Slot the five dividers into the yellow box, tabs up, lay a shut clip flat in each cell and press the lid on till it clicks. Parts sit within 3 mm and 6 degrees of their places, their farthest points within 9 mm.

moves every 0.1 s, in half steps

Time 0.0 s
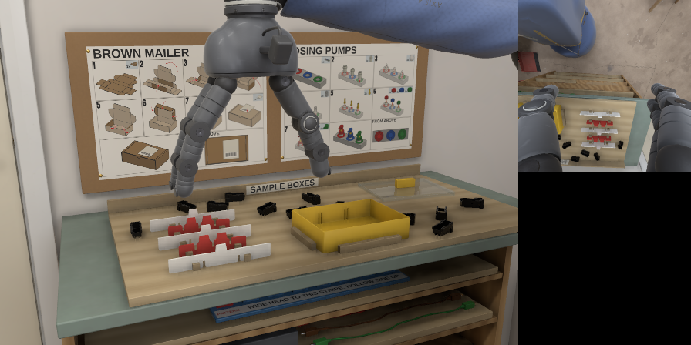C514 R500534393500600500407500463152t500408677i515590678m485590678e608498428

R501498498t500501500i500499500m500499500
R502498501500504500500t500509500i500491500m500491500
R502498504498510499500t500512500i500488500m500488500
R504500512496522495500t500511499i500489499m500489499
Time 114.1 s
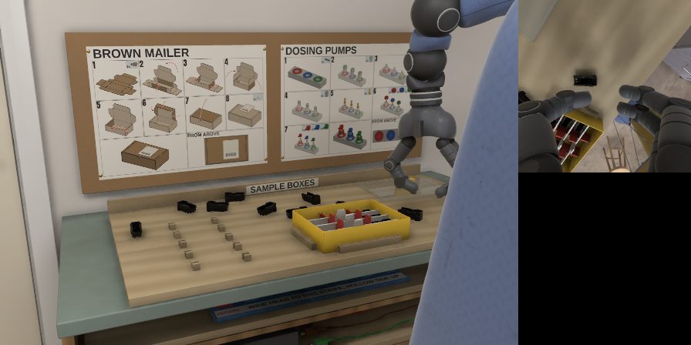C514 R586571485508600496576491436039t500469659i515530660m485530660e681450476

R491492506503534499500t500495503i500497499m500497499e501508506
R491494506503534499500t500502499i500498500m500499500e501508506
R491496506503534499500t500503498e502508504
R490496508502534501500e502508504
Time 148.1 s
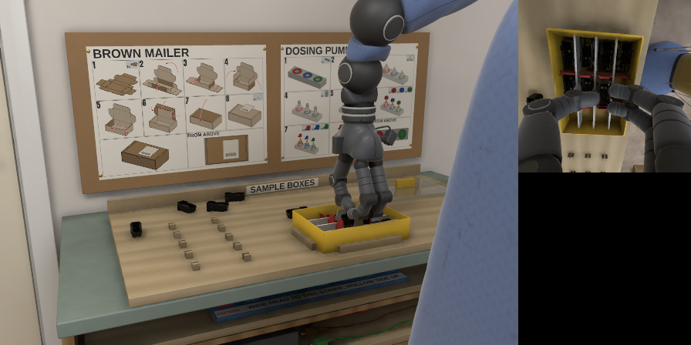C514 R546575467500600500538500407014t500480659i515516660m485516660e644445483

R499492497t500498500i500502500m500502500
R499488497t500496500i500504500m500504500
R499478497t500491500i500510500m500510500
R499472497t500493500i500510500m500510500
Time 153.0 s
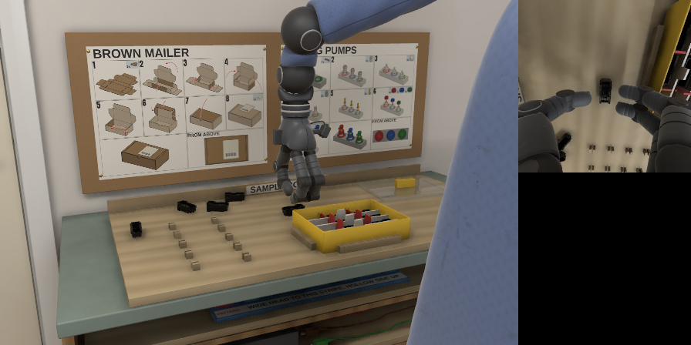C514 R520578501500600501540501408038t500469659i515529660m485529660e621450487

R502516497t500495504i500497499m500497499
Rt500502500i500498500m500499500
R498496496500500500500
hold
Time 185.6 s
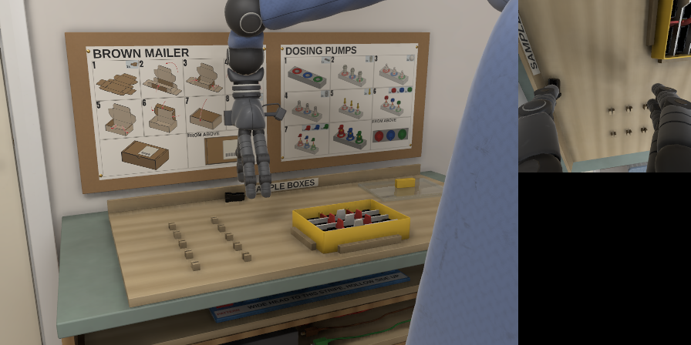C514 R494568503502600492522492403152t500408677i515591678m485590678e597456486

R472514527
R489510510
hold
hold
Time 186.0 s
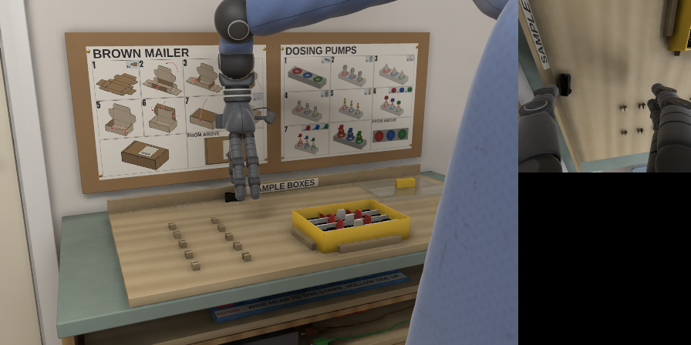C514 R490570507502600493522492403152t500408677i515591678m485590678e592458486

hold
hold
R499512494
R501526491
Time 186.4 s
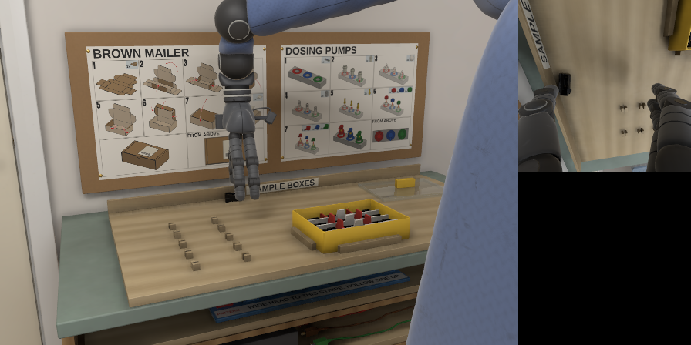C514 R490571507502600493522493403152t500408677i515591678m485590678e592459486

R501530491
R500524493
R499512486
R501502475
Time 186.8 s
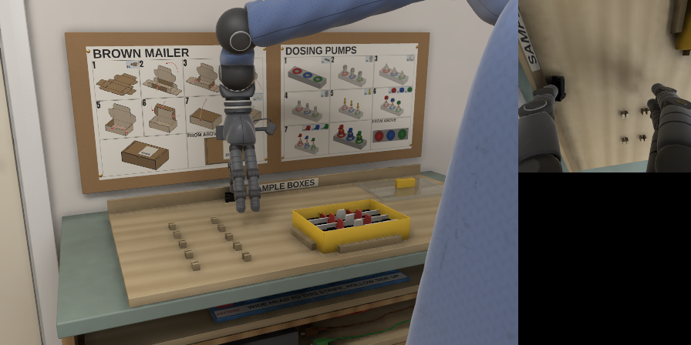C514 R490576506502600493522493403152t500407676i515591678m485590678e593461487

R504502463
R506500456
R506500452t500503501
R506498452t500504501
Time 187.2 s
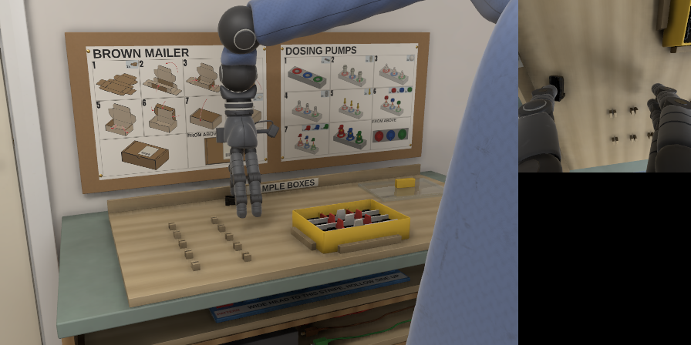C514 R491576497501600494522494403152t500406676i515591678m485590678e595461488

R506498459e506500501
R504498467e504498500
R501492484t500503501
R499486497
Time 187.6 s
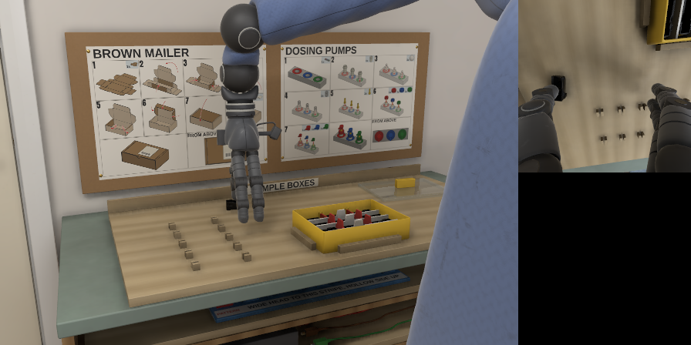C514 R492576491501600494522494403152t500409676i515591678m485590678e596460488

R499486502t500501501
Rt500499500
Rt500498500
hold
Rt500504500i500496500m500496500
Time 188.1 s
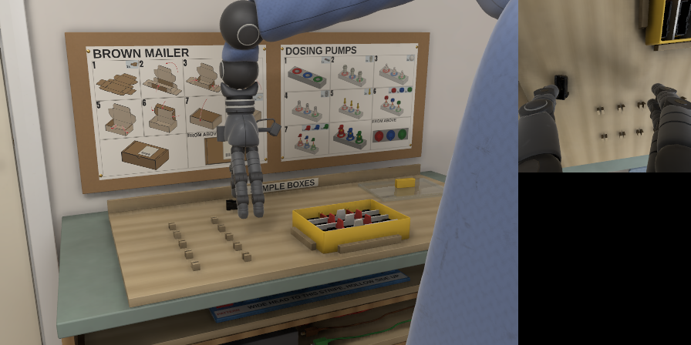C514 R492574492502600493522493403152t500408677i515591678m485590678e596459487

R498490499t500512500i500488500m500488500
R499482502i500488500
R496476507502502501500t500509499i500489499m500490499
R495476511t500507499i500489499m500490499
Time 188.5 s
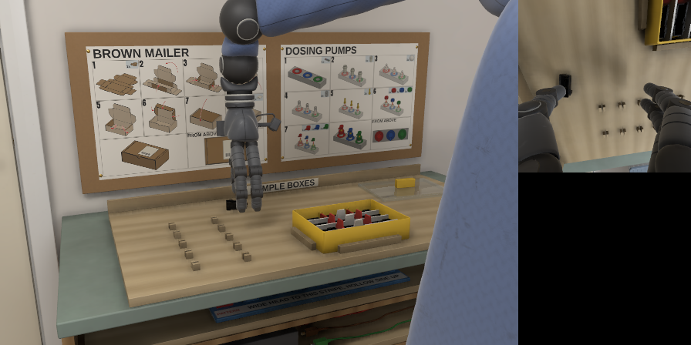C514 R492571493501600494521494402131t500422677i515575678m485576678e596458487

R494480517502502501500t500506500i500489500m500489500
R495484520t500506500i500488500m500488500
R494490522503502499500t500507500i500487500m500488500
R493492524503504499500t500508500i500488500m500488500
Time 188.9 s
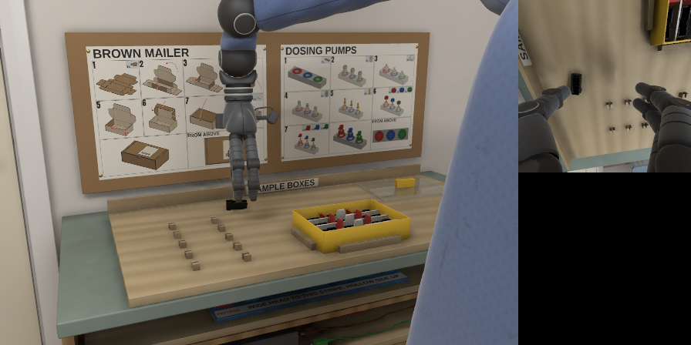C514 R490568498501600495520495402108t500430677i515560678m485561678e596457486

R494496525503504499500t500508500i500488500m500488500
R494498525t500508500i500488499m500488500
R494498525504502500500t500509500i500488495m500488496
R493498524504504500500t500509500i500488489m500488491
